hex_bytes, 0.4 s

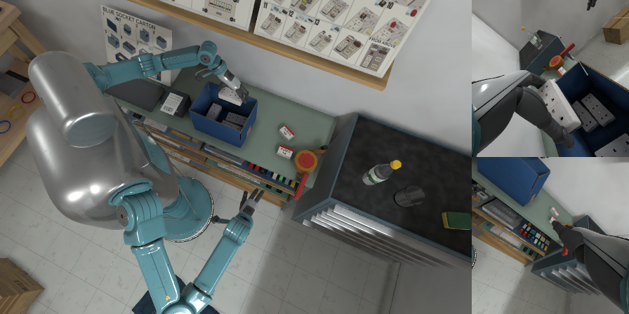R 31 1021 134, -5 100 -8, 54 9 84, 30, tips 56 104 74, 27 144 97, 4 153 102. L -27 977 644, 0 100 0, -90 0 43, 96, tips 15 18 121, 21 -113 121, 4 -109 123. Base. Camera 2072, -1 94 34, 100 1 0

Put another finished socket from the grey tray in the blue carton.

800800800800800800B0E8008008008008008008008008008017E1969800800800000800800800800800800800800800800800800
